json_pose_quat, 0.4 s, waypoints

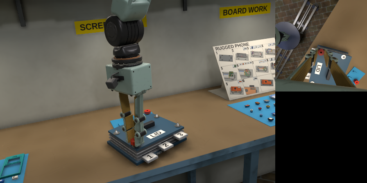R 253 -569 894, 0 0 -100, 41 -91 0, 29. Base. Camera 442 105 1277, -29 -91 -31, -94 33 -9
{"arm": {"position": [0.253, -0.569, 0.894], "rotation": [0.001, 0.978, 0.211, 0.002], "gripper": 0.029}, "base": [0.000, 0.000, 0.000]}

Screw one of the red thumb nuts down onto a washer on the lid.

{"arm": {"rotation": [0.001, 0.993, -0.121, 0.002], "gripper": 0.026}}
